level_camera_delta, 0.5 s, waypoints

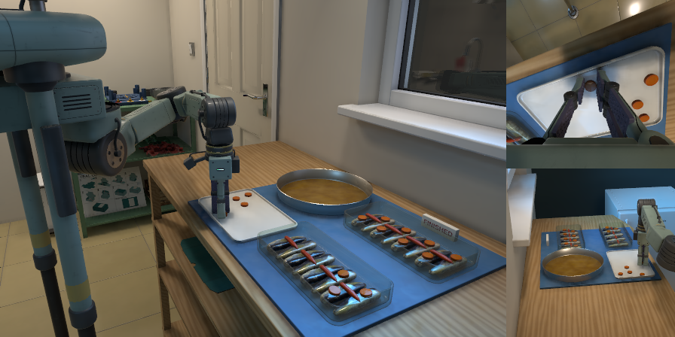R -79 420 868, 0 100 0, -14 0 99, 20. Base. Camera 451, 0 34 94, 100 0 0

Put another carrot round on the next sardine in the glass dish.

R510459487500500501498 B500500500
